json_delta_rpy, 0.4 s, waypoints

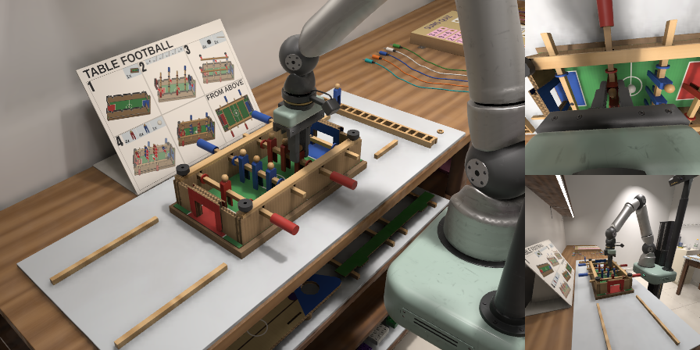R 431 62 98, 0 0 -100, 2 100 0, 19. Base. Camera -186 817 715, 57 -59 -57, -74 -67 -4

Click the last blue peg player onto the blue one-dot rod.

{"arm": {"position": {"x": -0.7, "y": -0.5, "z": 4.3}, "grip": 0.27}, "base": {"forward": 0.0, "left": 0.2, "turn_left": 0.0}}
